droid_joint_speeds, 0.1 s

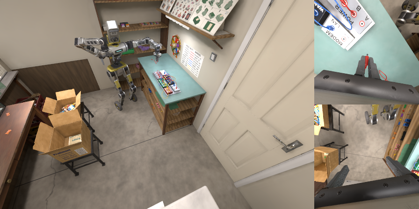R joints -15 135 39 98 -45 97 -147, 370 -283 1219, 0 0 -100, 0 100 0, 110. L joints 97 83 -95 101 -90 93 -62, 384 453 979, 0 3 -100, -98 -19 0, 11. Torso joints 417. Base. Camera 1604 -788 1882, -47 49 -73, 70 71 2

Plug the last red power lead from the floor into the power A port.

[0.01, 0.00, 0.00, 0.01, 0.00, 0.00, 0.01, 0.00, -0.05, -0.65, -0.10, 0.39, -0.74, 0.30, 0.19, 1.00, 0.000, 0.000, 0.000, 0.00]
